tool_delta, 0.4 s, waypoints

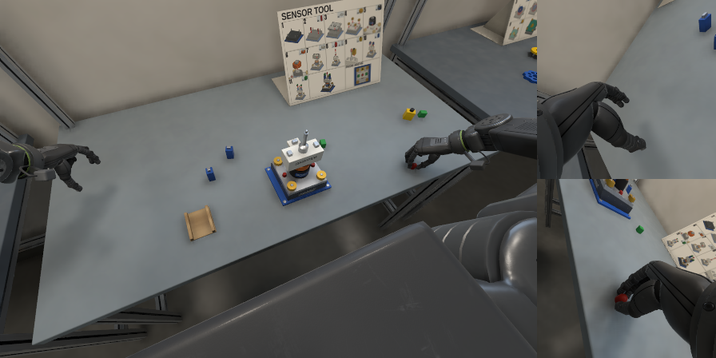R 456 568 418, 0 100 1, -89 0 46, 11, tips 12 25 105, 20 48 107, 5 49 106, -8 34 55, -18 33 50. L -443 451 306, 0 100 0, -4 0 -100, 66, tips 12 0 104, 20 -78 105, 5 -79 106, -8 -34 56, -18 -33 50. Base. Head -23 57. Camera 583, 0 84 54, 100 0 0

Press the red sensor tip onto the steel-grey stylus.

R502503496500500500489t502517495i498491497m499495497r500500497l501500498 L500500500500500500501t500500500i500500500m500499500r500500499l500500500 B500500500
